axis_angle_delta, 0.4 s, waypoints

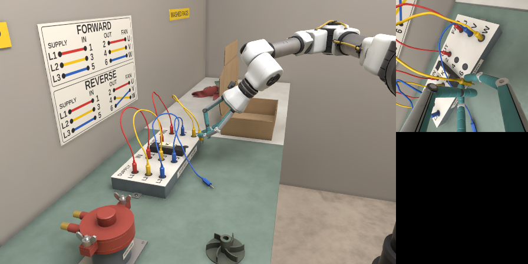R 577 -258 107, 67 6 -74, -74 3 -67, 20, tips 0 28 181, 14 3 199, -6 2 197. Base. Camera 313 638 514, 27 -88 -40, -96 -29 0

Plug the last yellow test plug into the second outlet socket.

position: 6.7 -1.6 -1.1; rotation: -0.26 -0.89 0.37 14.8; gripper: 0.5; thumb: 0.0 0.0 0.0; index: -1.3 -0.3 -0.4; middle: 1.4 -0.1 -0.5
base: 0.0 0.0 0.0
